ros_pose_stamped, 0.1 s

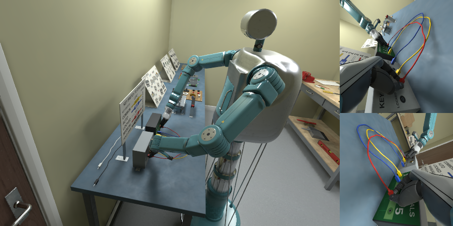R 463 -154 58, 39 3 -92, 9 99 7, 0, tips 17 39 124, 16 58 125, 7 45 63. L 477 163 58, 39 -7 -92, 0 100 -7, 0, tips 16 -36 124, 17 -55 125, 6 -45 63. Base. Camera 330 953 770, 7 -88 -48, -99 -12 8
right_pose: {position: {x: 0.4634, y: -0.1542, z: 0.0576}, orientation: {x: 0.052, y: 0.979, z: 0.025, w: 0.196}}
right_gripper: {position: 0.0000}
right_thumb: {thumb_x: 0.0165, thumb_y: 0.0389, thumb_z: 0.1238}
right_index: {index_x: 0.0165, index_y: 0.0576, index_z: 0.1248}
right_middle: {middle_x: 0.0066, middle_y: 0.0448, middle_z: 0.0629}
left_pose: {position: {x: 0.4775, y: 0.1626, z: 0.0575}, orientation: {x: -0.005, y: 0.980, z: -0.035, w: 0.197}}
left_gripper: {position: 0.0000}
left_thumb: {thumb_x: 0.0158, thumb_y: -0.0363, thumb_z: 0.1239}
left_index: {index_x: 0.0169, index_y: -0.0550, index_z: 0.1252}
left_middle: {middle_x: 0.0060, middle_y: -0.0446, middle_z: 0.0627}
base: {forward: 0.0000, left: 0.0000, turn_left: 0.000}

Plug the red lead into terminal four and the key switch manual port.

right_pose: {position: {x: 0.4724, y: -0.1562, z: 0.0567}, orientation: {x: 0.056, y: 0.978, z: 0.024, w: 0.200}}
right_thumb: {thumb_x: 0.0190, thumb_y: 0.0662, thumb_z: 0.1098}
right_index: {index_x: 0.0217, index_y: 0.0297, index_z: 0.1094}
left_pose: {position: {x: 0.4869, y: 0.1642, z: 0.0576}, orientation: {x: -0.008, y: 0.979, z: -0.034, w: 0.202}}
left_thumb: {thumb_x: 0.0189, thumb_y: -0.0651, thumb_z: 0.1099}
left_index: {index_x: 0.0220, index_y: -0.0269, index_z: 0.1092}
left_middle: {middle_x: 0.0060, middle_y: -0.0446, middle_z: 0.0625}
base: {forward: -0.0001, left: -0.0002, turn_left: 0.000}
